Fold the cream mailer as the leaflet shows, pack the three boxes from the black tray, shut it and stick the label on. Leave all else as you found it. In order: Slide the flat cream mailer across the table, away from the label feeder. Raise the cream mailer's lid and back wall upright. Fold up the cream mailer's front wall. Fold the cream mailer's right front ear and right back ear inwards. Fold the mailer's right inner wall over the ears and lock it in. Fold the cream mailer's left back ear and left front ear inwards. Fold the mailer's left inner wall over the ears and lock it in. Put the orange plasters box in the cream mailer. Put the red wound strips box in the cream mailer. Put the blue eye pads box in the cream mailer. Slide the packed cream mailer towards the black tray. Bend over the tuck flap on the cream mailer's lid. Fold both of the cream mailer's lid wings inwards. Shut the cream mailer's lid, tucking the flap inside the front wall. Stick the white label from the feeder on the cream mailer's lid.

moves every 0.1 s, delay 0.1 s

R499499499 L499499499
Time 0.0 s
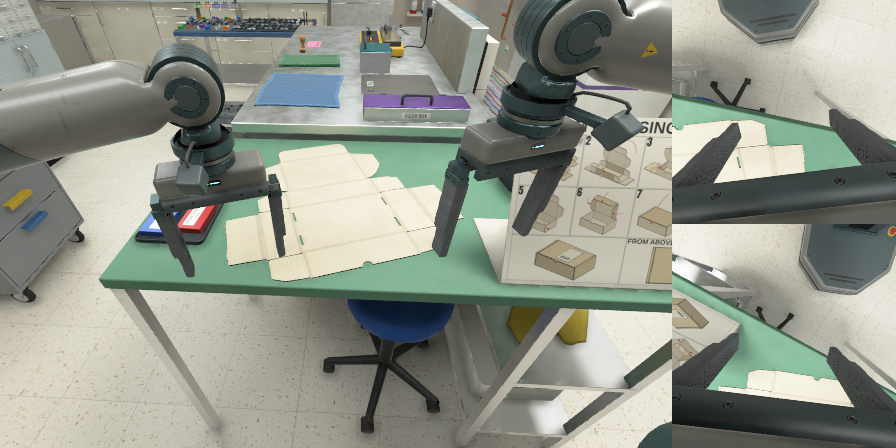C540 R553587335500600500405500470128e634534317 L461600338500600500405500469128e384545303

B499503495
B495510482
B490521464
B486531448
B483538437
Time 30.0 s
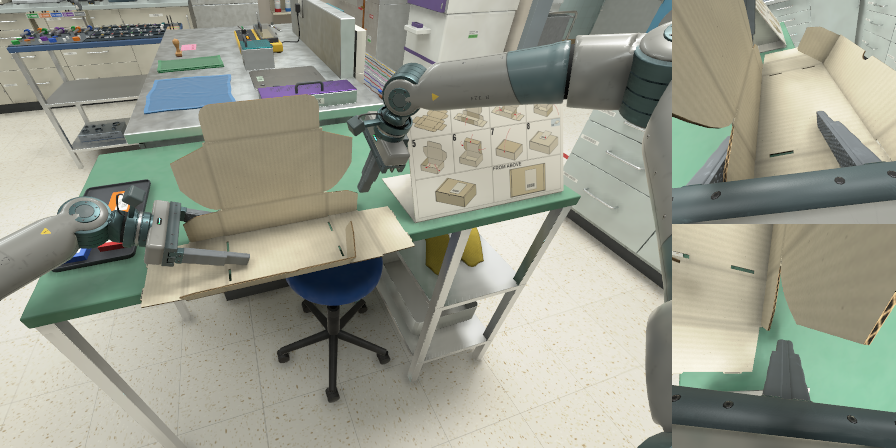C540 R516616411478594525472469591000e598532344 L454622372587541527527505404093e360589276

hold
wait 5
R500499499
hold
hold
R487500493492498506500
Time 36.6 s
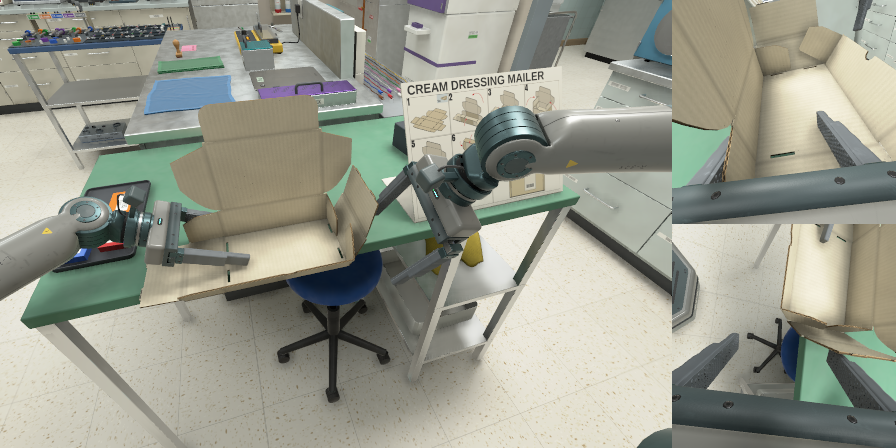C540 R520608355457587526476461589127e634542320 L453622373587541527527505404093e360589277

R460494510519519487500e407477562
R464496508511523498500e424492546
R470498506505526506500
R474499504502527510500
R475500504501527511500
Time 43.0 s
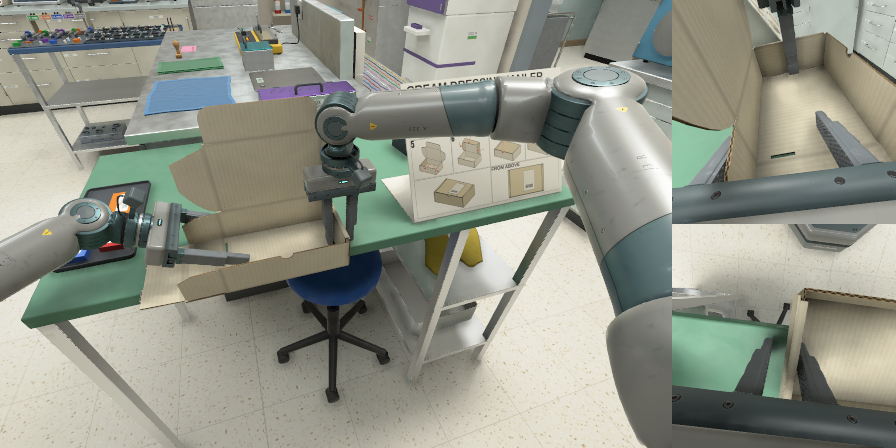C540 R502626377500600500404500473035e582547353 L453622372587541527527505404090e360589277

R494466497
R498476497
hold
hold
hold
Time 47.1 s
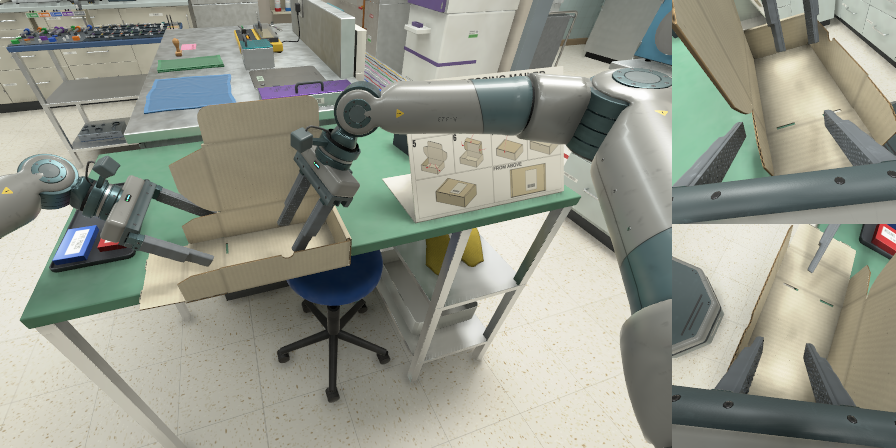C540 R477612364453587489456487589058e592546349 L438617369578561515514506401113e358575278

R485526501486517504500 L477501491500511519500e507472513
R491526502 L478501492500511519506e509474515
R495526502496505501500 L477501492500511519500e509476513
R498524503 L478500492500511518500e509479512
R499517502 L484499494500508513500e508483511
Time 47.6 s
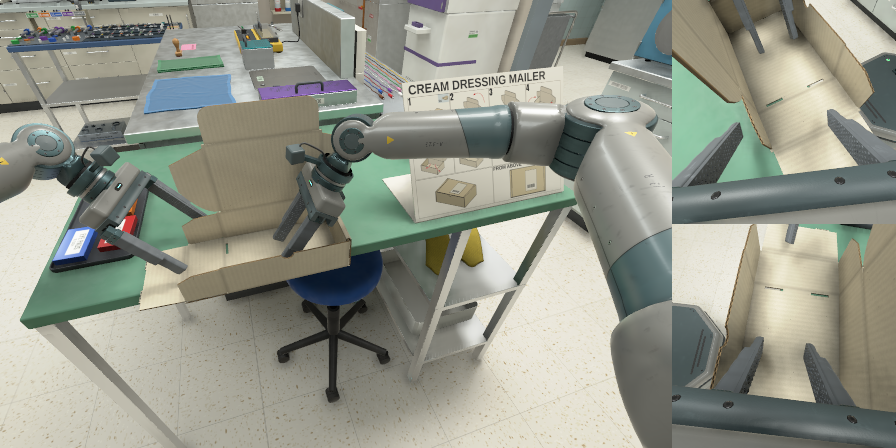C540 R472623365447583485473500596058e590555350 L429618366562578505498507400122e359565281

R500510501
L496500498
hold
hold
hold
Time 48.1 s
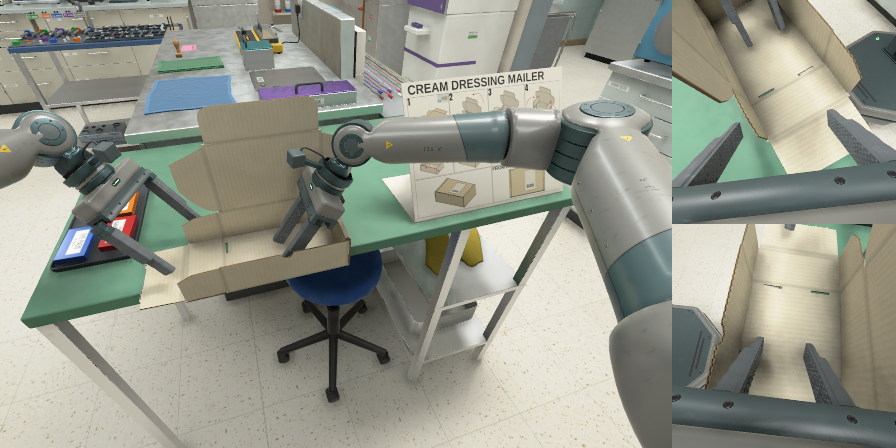C540 R472624366446583485474500597058e589557351 L426618365555584501492507401122e361561284

hold
hold
L500500501
L501500502
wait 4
L503500487
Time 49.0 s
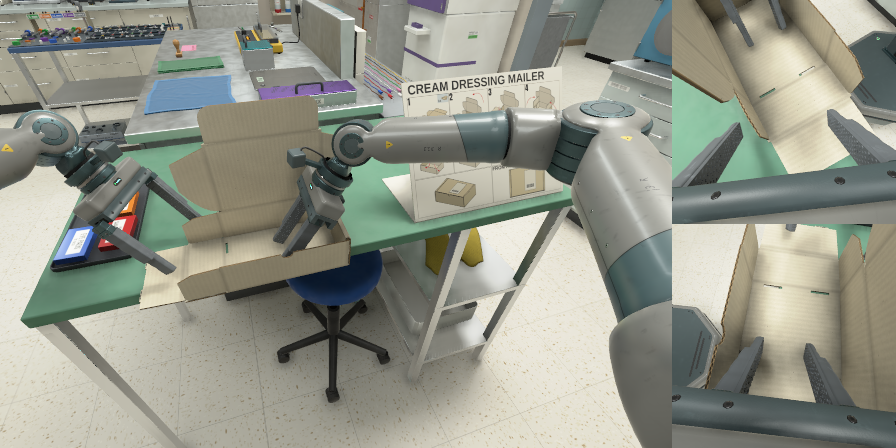C540 R472624366446583485474500597058e589557351 L426618366555584501492507401122e361561284

L506500474500501501503
L509500463499502501500
L512500459499504501500
L516501460498506501500
L520501462498506501500
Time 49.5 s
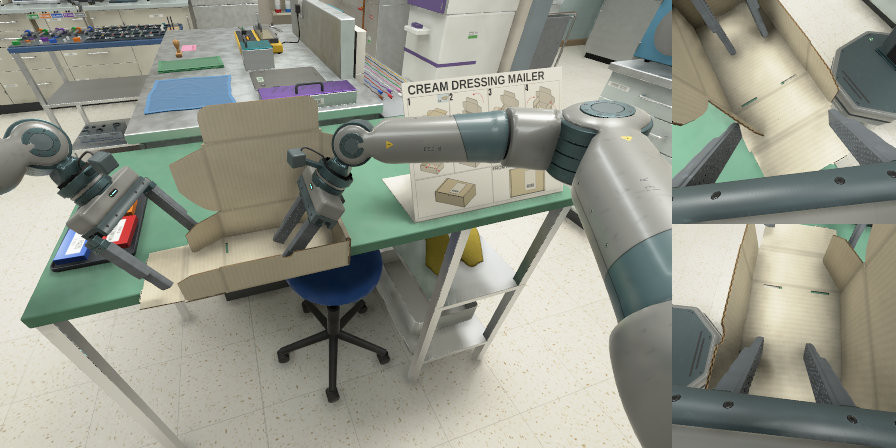C540 R472624366446583485474500597058e589557351 L429618356554584500490507401126e357560279

L520501473499501500500
L518500486500493499500
L516499496501487497500
L514499501501485497500e493498490
L510499502500489497500
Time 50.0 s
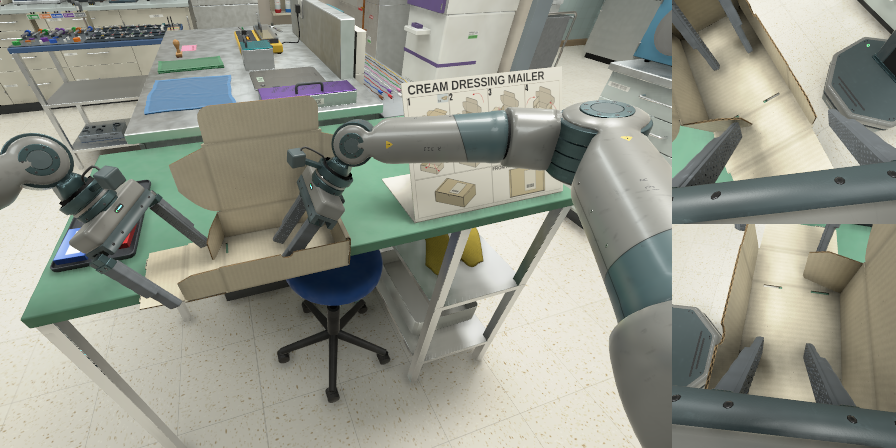C540 R472624366446583485474500597058e589557352 L435618348554584503495506400125e353561275

L506499502500492498500
L503499506501491498500
L501498511502487498492
L499498515503486499500
L497498518504488499474
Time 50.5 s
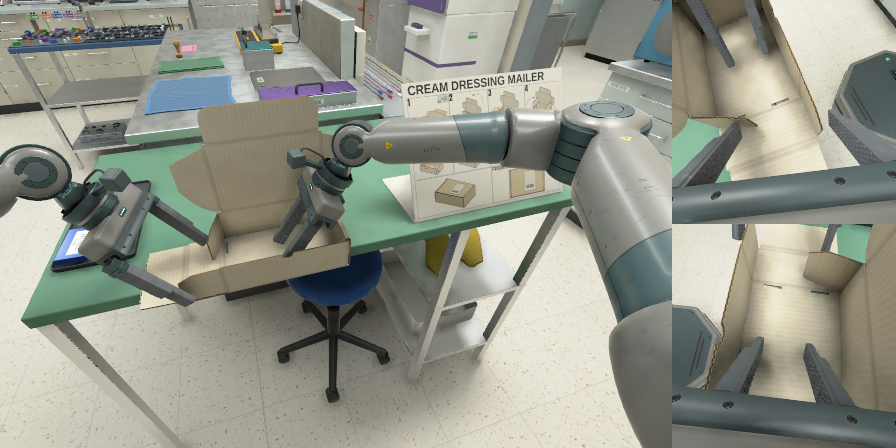C540 R472624366446583485474500597058e589557352 L437618350556582512510507401117e352560273

L497498518505491500500
L497499518505493500483
L499500517505492500500
L503500516505491500482
L511500513505491501500
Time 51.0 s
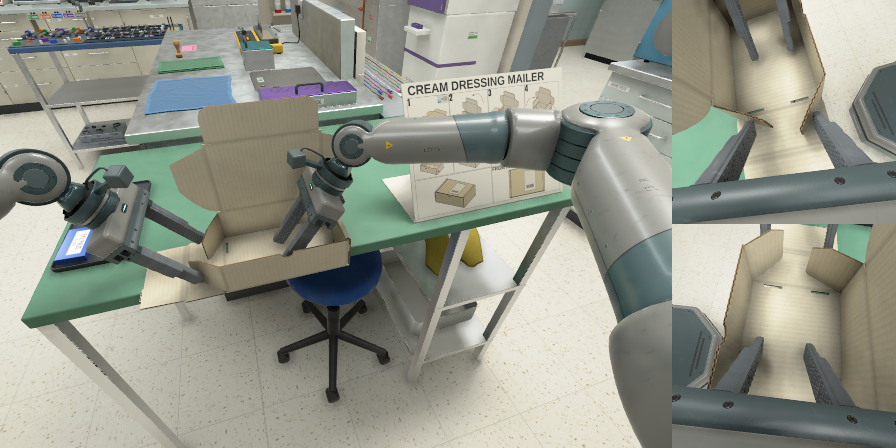C540 R472624366446583485474500597058e589557352 L437618357554581523522513403069e351560272

L519499512506492501488
L526499510506494501500
L529500510e511496516
L530500510e514496520
L530500510501499500514e516497522
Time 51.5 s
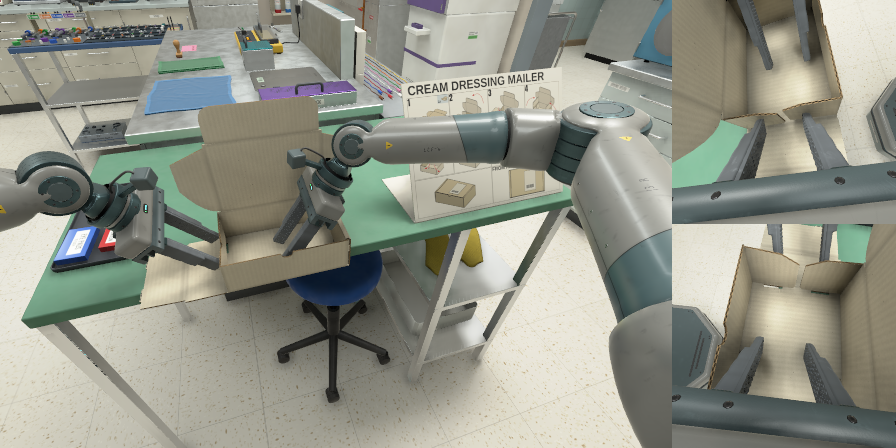C540 R472624366446583485474500597058e589557352 L444618361550580533531520407053e353559275

L529500510e518498523
L528500510500500500536e517497521
Re496502501 L525499511e516499520
L521498511500500499518e515498517
L515498509499500499500e511500513
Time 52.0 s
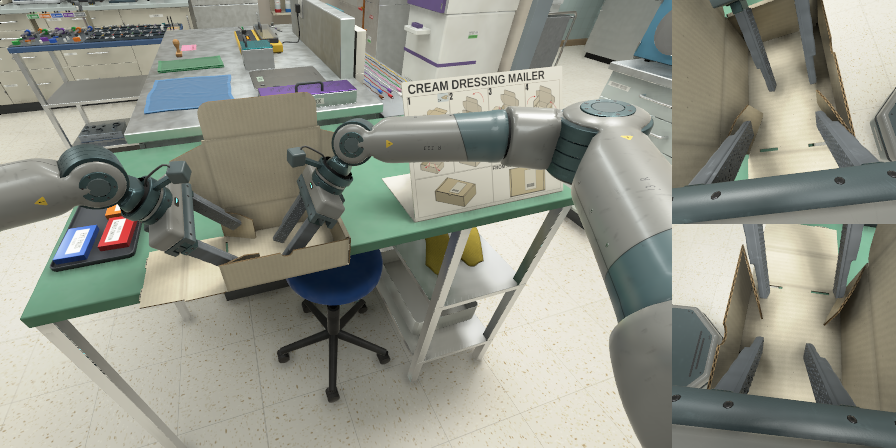C540 R472624366446583485474500597058e589557351 L454617365550580534531520407104e359557282

L509499504499500499494e507502508
L501494498
L495488491499500500490
L488478486498500500490
L481470483498501500490
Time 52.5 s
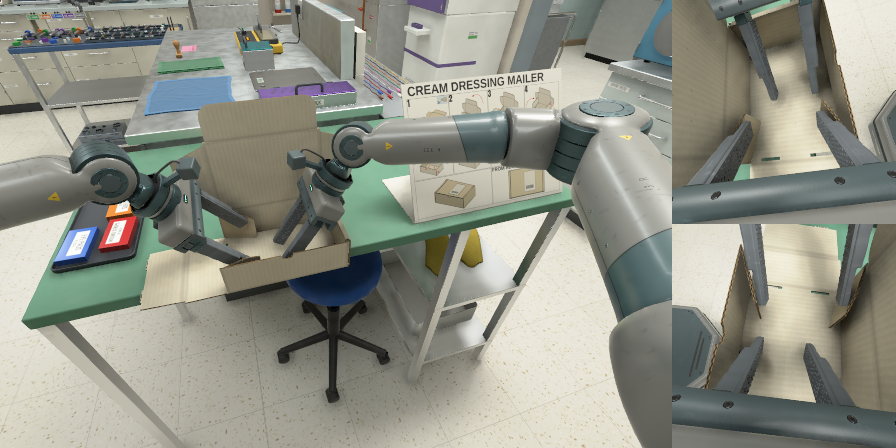C540 R472625366445583485474500597058e589557351 L456616365551580532531518407092e361557285

L470464481498503500477
L462463479500507500479
L458471476506515501500
L457484474512523502485
L458495472517530503500
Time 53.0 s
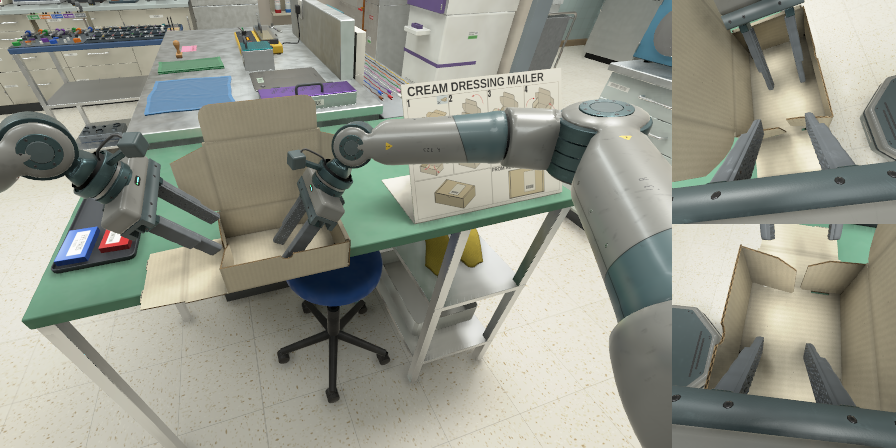C540 R472625366445583485474500597058e589557351 L444604358553580529523520405047e354553276

L459502472520533503484
L460506472522534504500
L460511472524534505488e479521457
L460519472525532507500
L460527473527531508493
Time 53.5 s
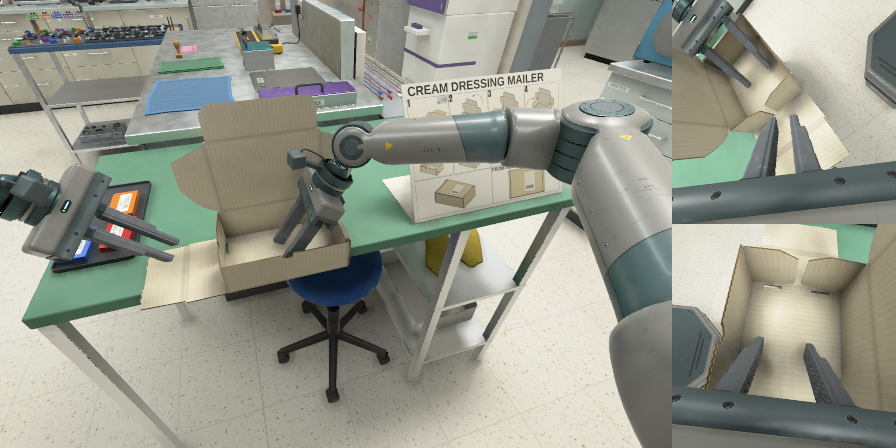C540 R472624366446583485474500597058e589556352 L429605347561575526482546413018e344560259

L460536473528529510500
L460543473530528511489
L460546473530527511500
L461545474529525511500
L472533480522519508500
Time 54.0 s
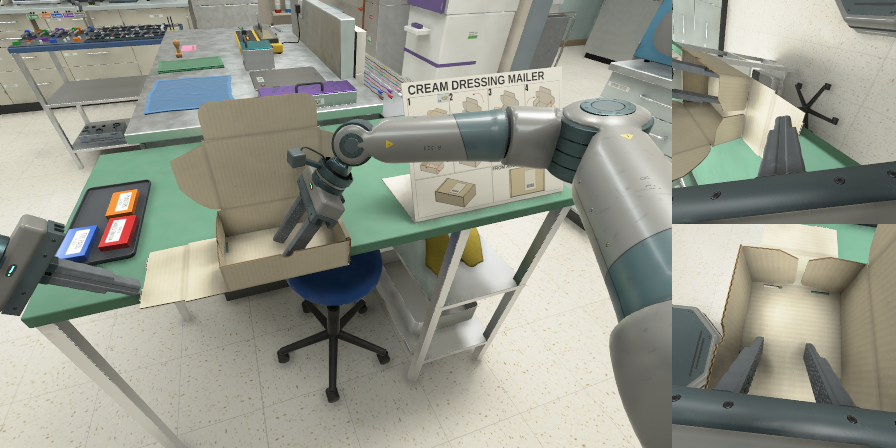C540 R472624366446583485474500597058e589556352 L413618337562572531447568449000e338569240

hold
L494508495
hold
hold
hold
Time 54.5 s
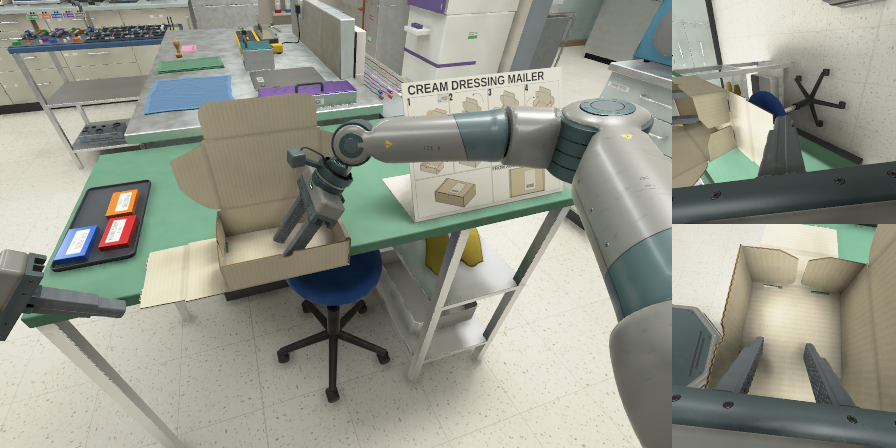C540 R472624366446583485474500597058e589556352 L408625333562570534438571467000e336573231

L508515503
L516528506
L526530508e506513520
L530520509e506508522
L525496508
L517476507500501500510
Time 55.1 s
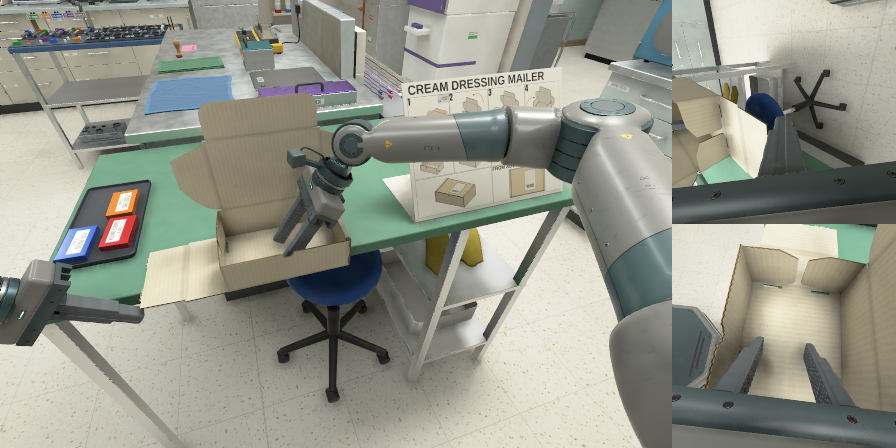C540 R472624366446583485474500597058e589556352 L413633335562570534438571467000e338577235

L511461507500502500506
L512455510500503500504
L512455514500504500500
L513456517500504501518
L516461521498505504500
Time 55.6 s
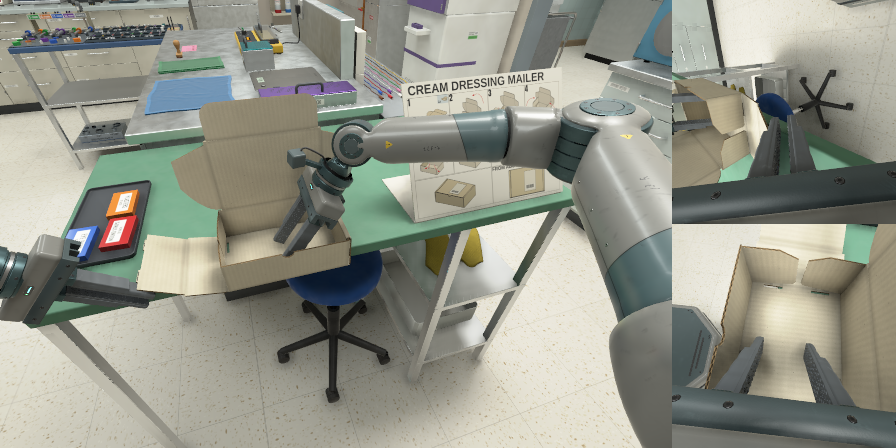C540 R472624366446583486474500597058e589556352 L419621338563571533437571468011e338573240

L518465524496505509516e515476550
L521471526493506516500e522466563
L522476528490506522514
L522479528489506526500
L522480529490506528506
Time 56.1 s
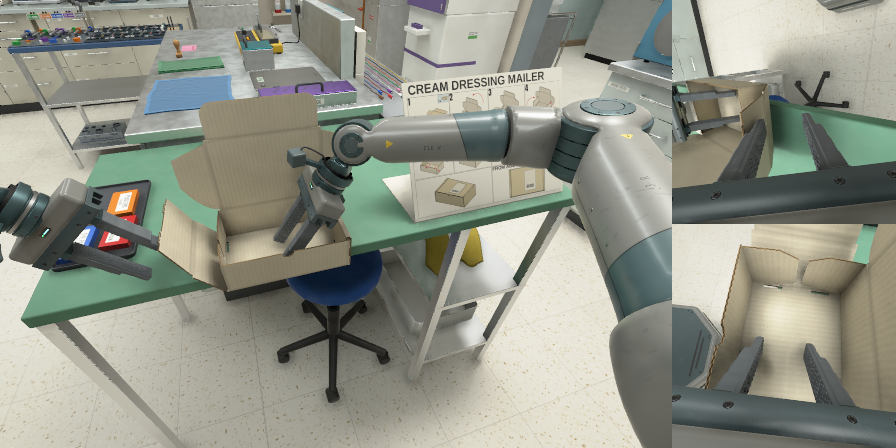C540 R472624366446583486474500597058e589556352 L425608347556580524426560469053e344563259

L524481529491507527500
L526484528493508524500
L529488524496506514500
L531493518499503503500
L530500513502501493500
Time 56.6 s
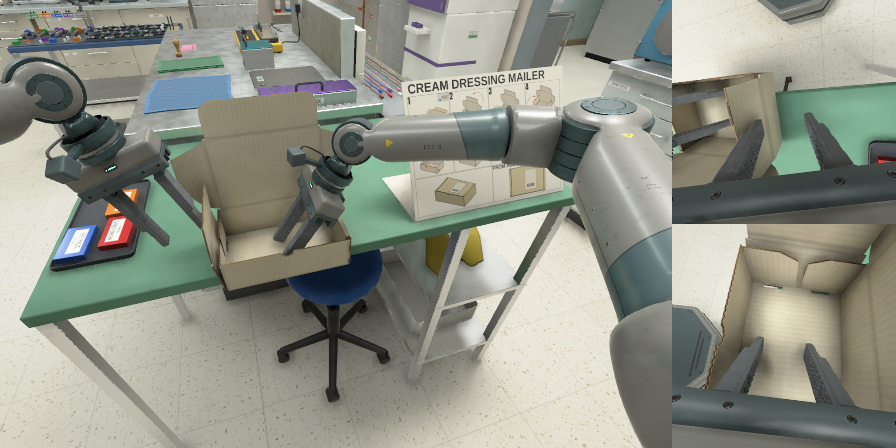C540 R472623366446583486474500597058e589556351 L435601357529595509409530472059e362547285

L529507510504500487500
L526515508505500486500
L524522507504500488500
L518525505501500497500
L512526503498500507497
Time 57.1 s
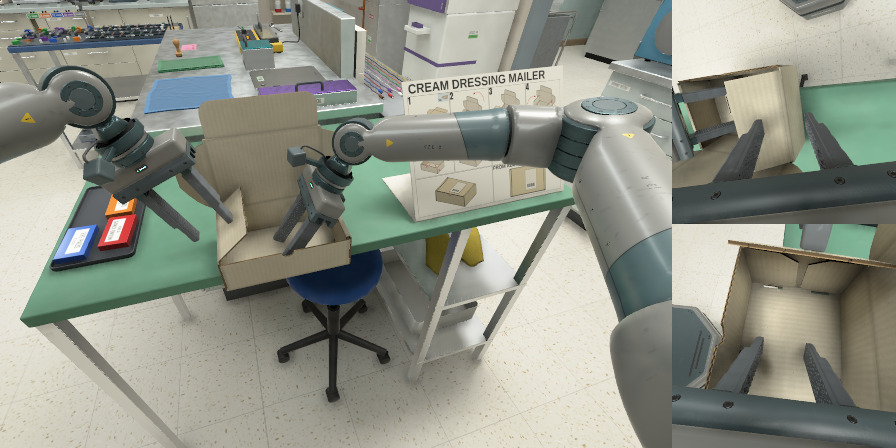C540 R472623366446583486474500597058e589556351 L445604361539591512413541474059e365553288

L505523501494500520500e532482528
L499522499492500529500
L498521499491500531500
L499522499492500528500
L501525501494500520500
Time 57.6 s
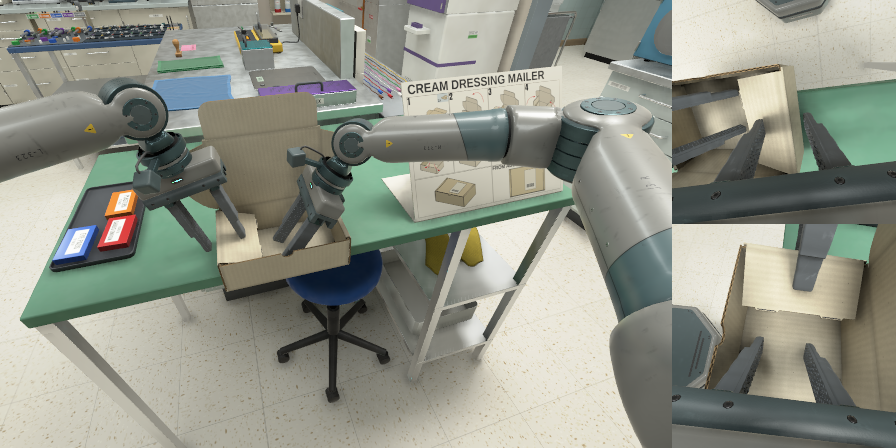C540 R472624366446583486474500597058e589556351 L448613362519598506406520472056e375549297

L502529501496500514496
L500528501
L498525499499500504490
L495517498
L493510497500500500476
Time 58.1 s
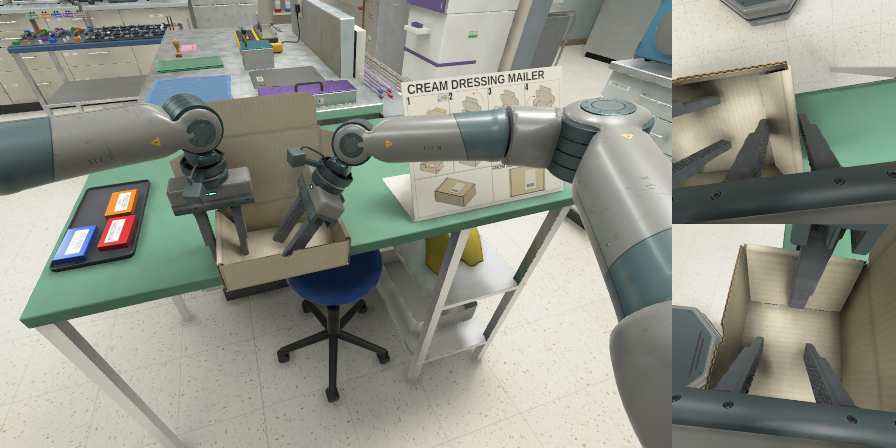C540 R472624366445582485474500597058e589556351 L448622362500600500404500472043e386549305

L491504497
L491503497500500500490
L493503498500500501490
L494503498500500502490
L496503499500500502492
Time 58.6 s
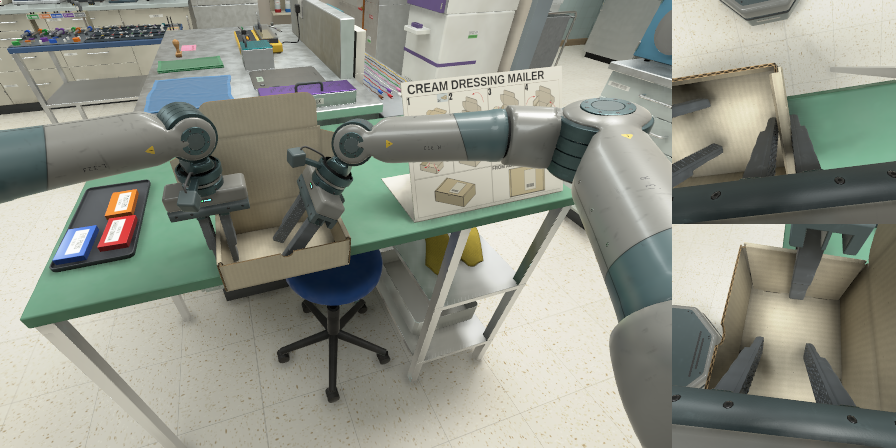C540 R472624366445583486474500597058e589556351 L446624362501600501404501472016e383550303

L497503499500500501493
L500503500500500501495
L500503500500500500495
hold
hold
hold
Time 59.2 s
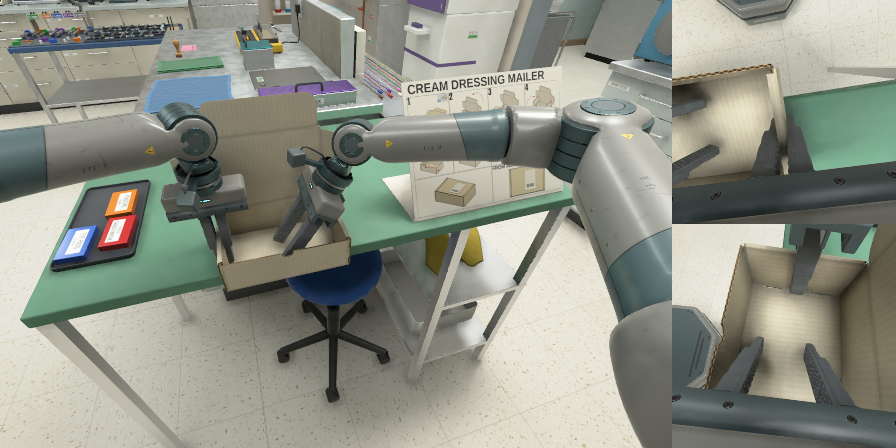C540 R472624366445583486474500597058e589556352 L445624362500600501404500472008e384550303

hold
L499508500
L499513500
L499518500
L499523500
L499524500
L499522500500500500505
L500511499
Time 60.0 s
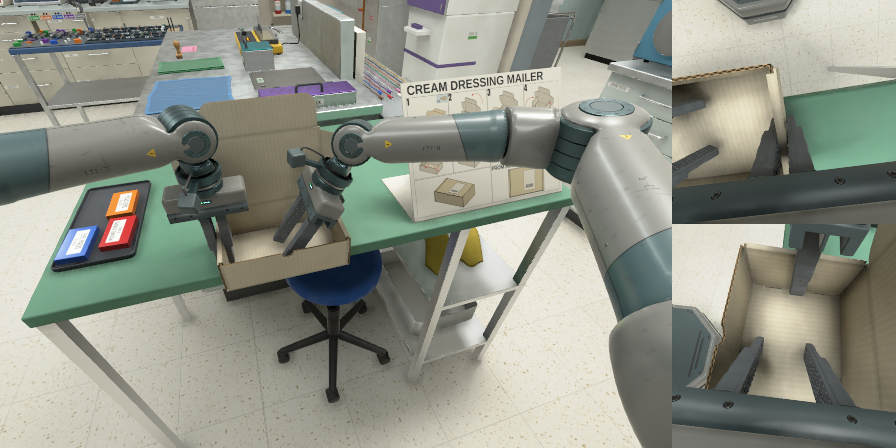C540 R471624367445583486474500597058e588556352 L445625362499600501404500472009e383551304

L501500499499500500527
L502484500
L510471502
L506468501
L502476499
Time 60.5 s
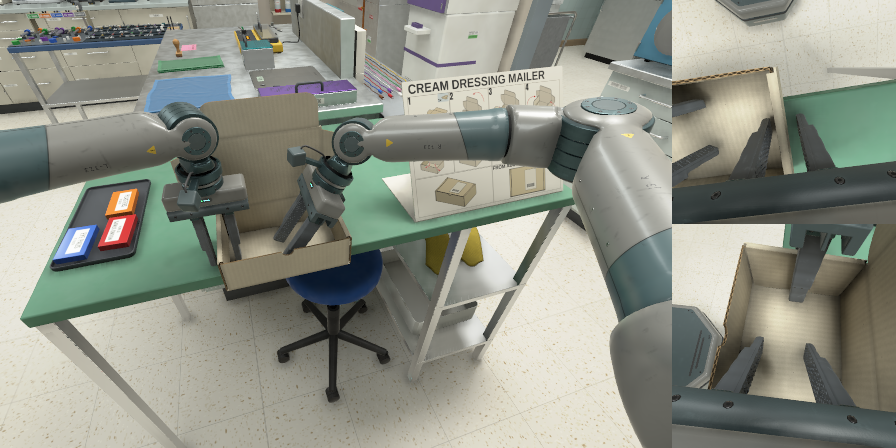C540 R472623366446583485474500597058e589556351 L446623362500600500404500472036e384549303

hold
hold
hold
hold
hold
hold
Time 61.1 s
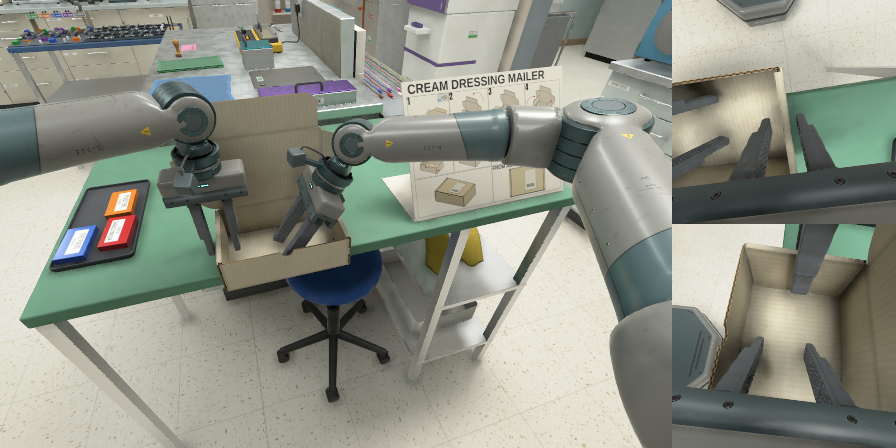C540 R472624366445583485474500597058e589556351 L446617362499600501404500472036e385546303

hold
L498500499
hold
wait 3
L498473499500500500490e501483498
L497450499500500500478
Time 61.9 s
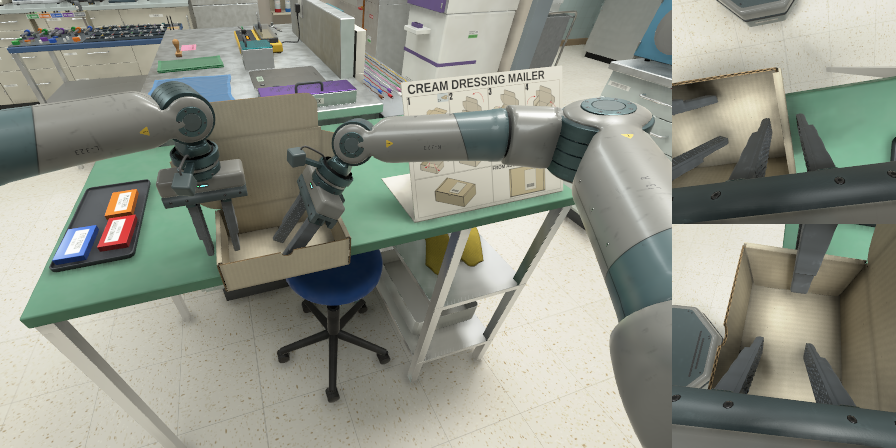C540 R472624366445583485474500597058e589556351 L446617361500600501404500472035e384546303

L497450499
L498469499500500500492
L498491499
L499502500500500500495
L499508499
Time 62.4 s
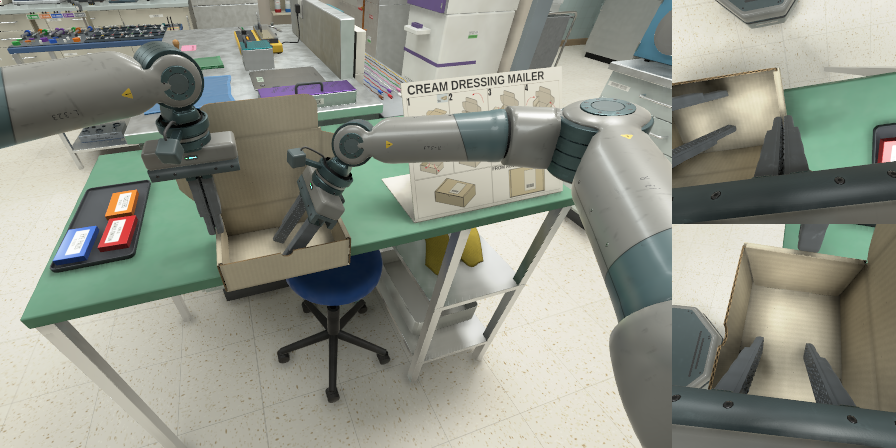C540 R472624366445583485474500597058e589556351 L445605361499600501404500472000e384539302

L500512499
L499514499
L499515500
L499515500
L499517500
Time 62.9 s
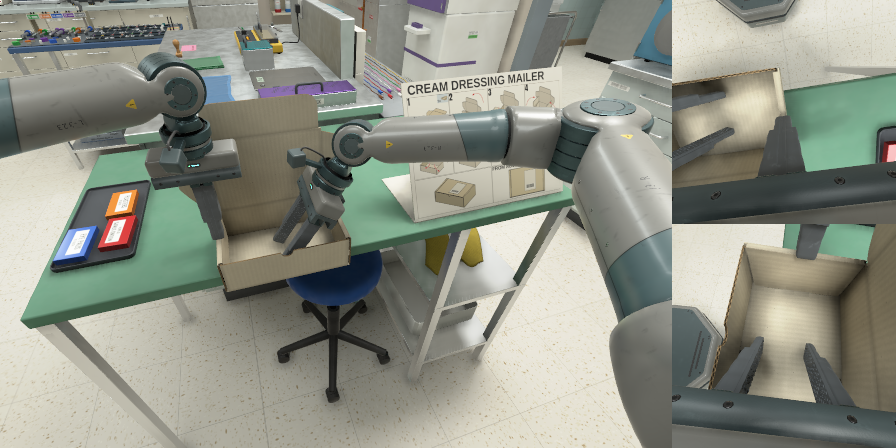C540 R472624366445583486474500597058e589556351 L445608361500600501404500472000e384541302

L499518500
L498518499499500500500
hold
hold
hold
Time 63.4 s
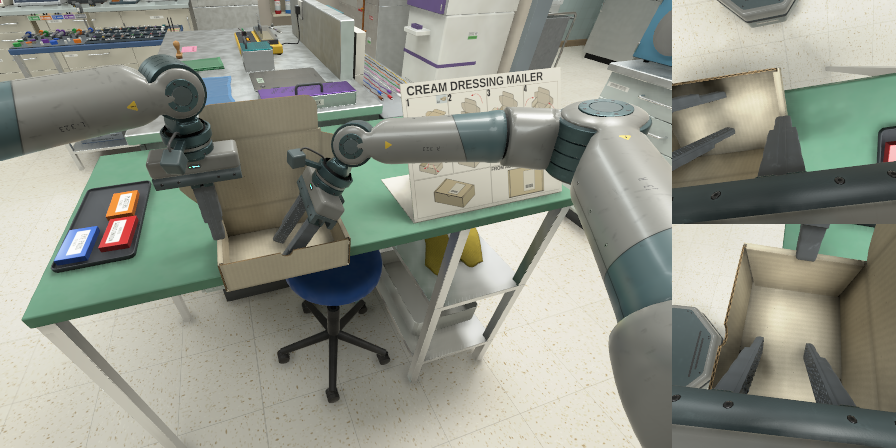C540 R471624367445582486474500597058e588557352 L445608362500600501404500472000e384542303

hold
R510488500500498499500 L488498496
R521467501 L476480493499500500510
R535447503500497499500 L455474490
R544434504 L437471487500500500514
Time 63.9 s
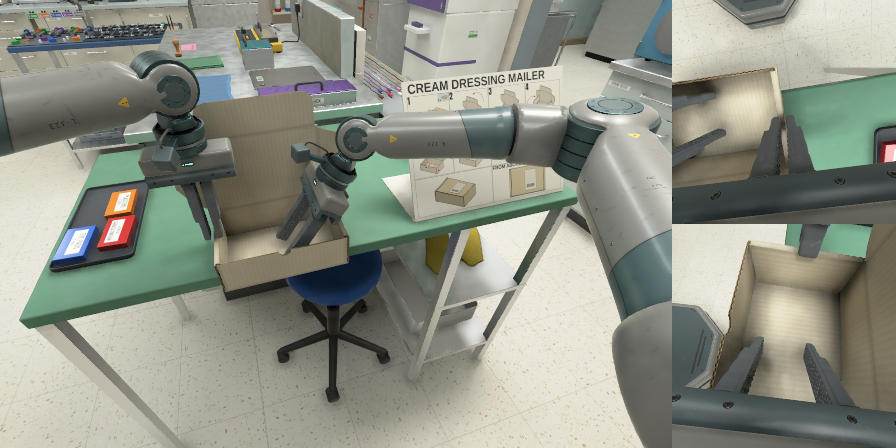C540 R475620366446583484473501596058e590555350 L442606360500600500404500472010e383541300

R551434501e540473480 L425478487501500500500e457493464
R556442501e543478478 L417489491501500500514e459499464
R562454501500499501500e546485474 L415498500
R568463499499498502500 L416503509500499500513
R573470496 L421507522500498501500
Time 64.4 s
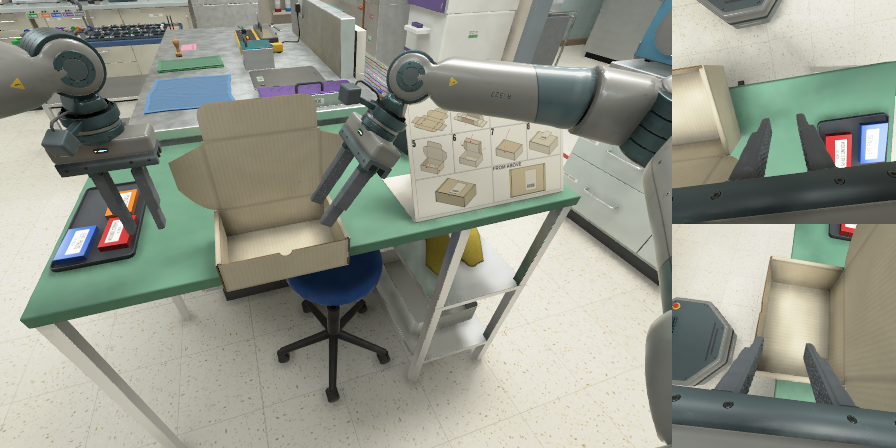C540 R495598367446583484472500596058e607546342 L414600358501600501404501472049e368538288

R577474493499497503500 L426511534500497501510
R578476492499497503500 L430514545500497501500
R577477493499497503500 L433516550500497501518
R570480494499498502500 L440516548500497501500
R562482494499498502500e531502469 L447514543501497501500
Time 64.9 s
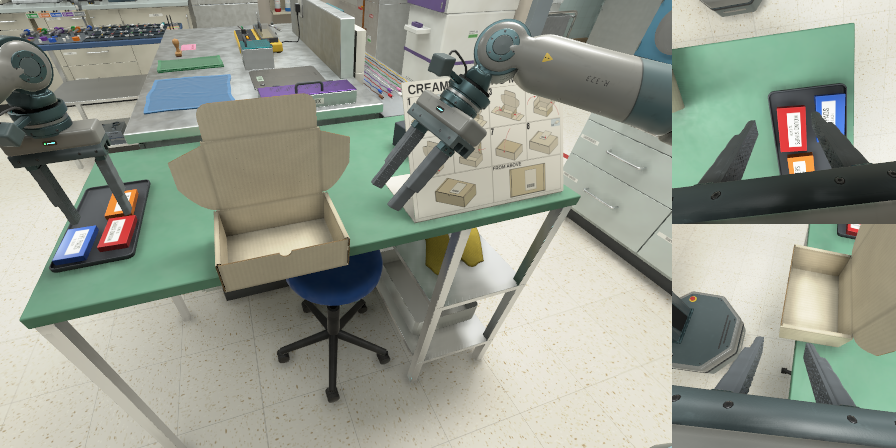C540 R524588365443580482469499595058e627548328 L386605373501600500405501469077e367543288

R553484494 L454512537501497501500
R538489495499499501500 L467508527
R522493496
hold
hold
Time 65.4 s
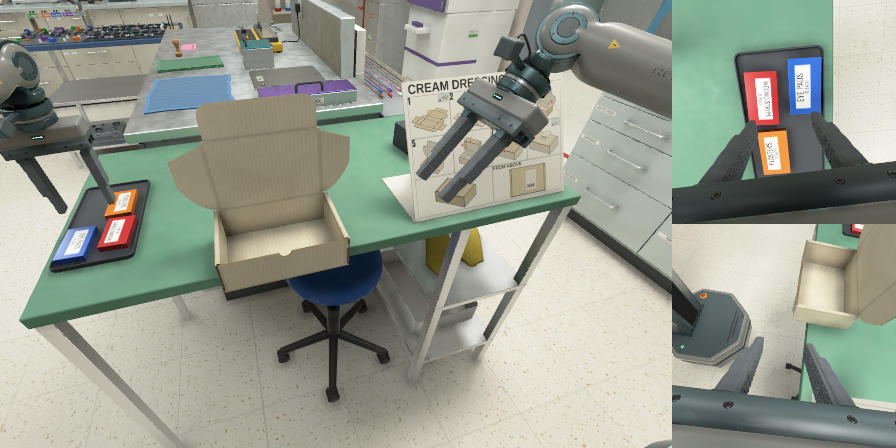C540 R541583364442579480468499595058e637549317 L372608384501600500406501466077e379547299

hold
hold
hold
B507501497
B519503492
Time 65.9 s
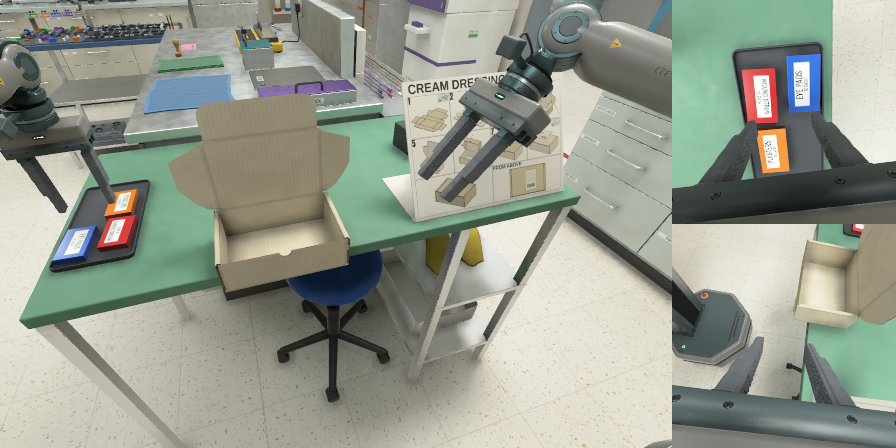C540 R541583364442579480467500595058e638549317 L371608385500600500406500466077e379547299

R499500501 B531505487
B536505485
B534505486
B524503490
hold
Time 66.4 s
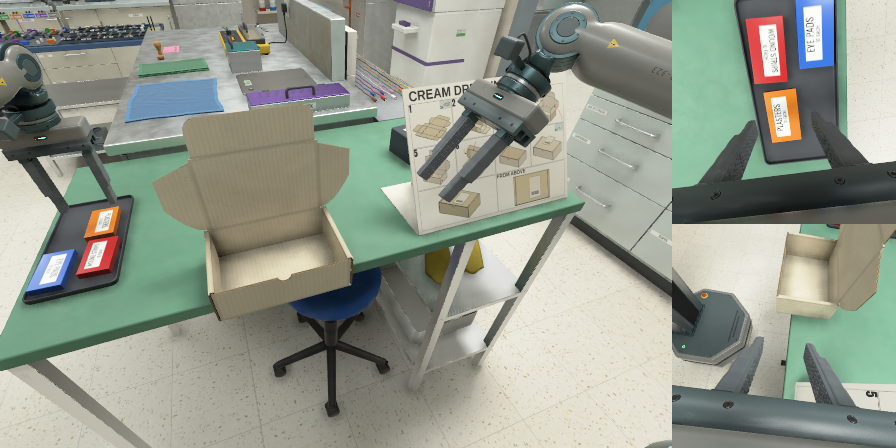C541 R541584364442579480467500595058e638548315 L372610385500600500406500466077e381547297

hold
hold
hold
hold
hold
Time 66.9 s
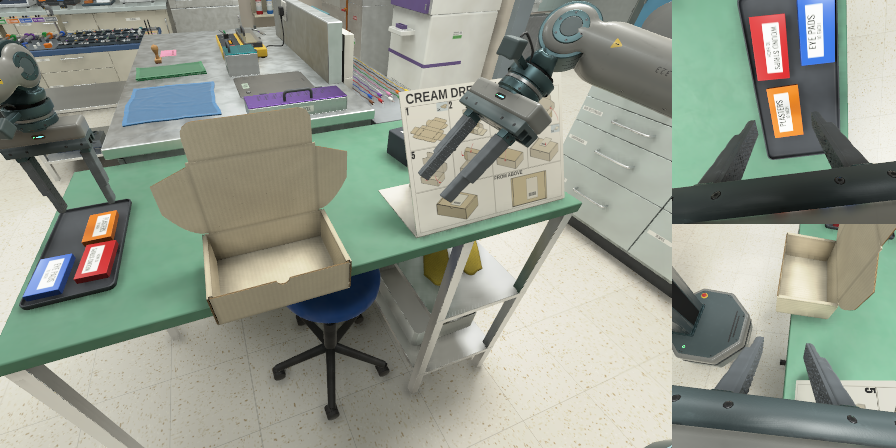C540 R541583364442579480467500595058e638549317 L371608385500600501406500466077e379547300

hold
hold
hold
hold
hold
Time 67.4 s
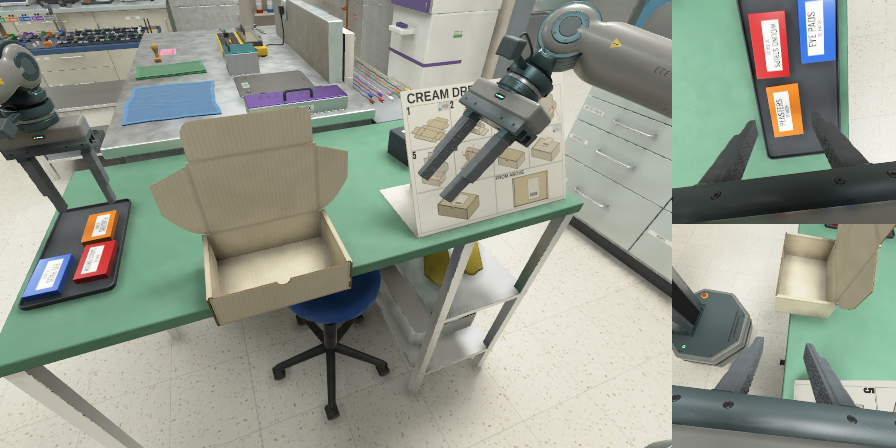C540 R541583364442579480467500595058e638549317 L371608385500600500406500466077e379547299

L499517498
L499532497500500500495
L498542496
L498540497
L499528498
